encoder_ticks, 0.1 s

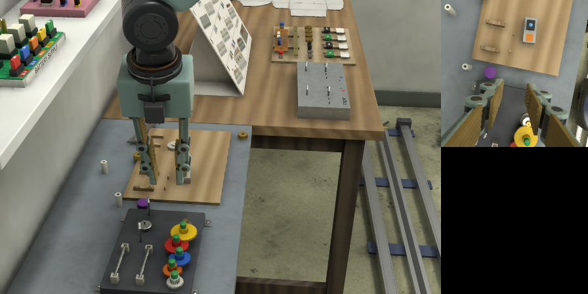R joints 0 32 109 -17 40 100, 745 -60 115, 1 -19 -98, -100 -7 0, 38. Torso joints 28. Base. Camera 542 870 759, 9 -84 -53, -99 -10 0
2044,2411,3290,1850,2501,3186,38,28,0,0,2048

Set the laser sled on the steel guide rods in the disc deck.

2110,2419,3297,1884,2472,3086,38,28,0,0,2048
